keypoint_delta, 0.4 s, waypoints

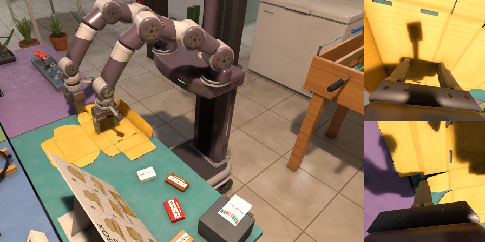R -446 740 1018, 0 100 1, 63 1 -78, 0. L -309 748 920, -14 98 17, -78 0 -63, 70. Base. Camera 765, 1 61 79, 100 -2 0

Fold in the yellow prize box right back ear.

R515467481503500496503499496 L501513501497500499505499504 B500500500
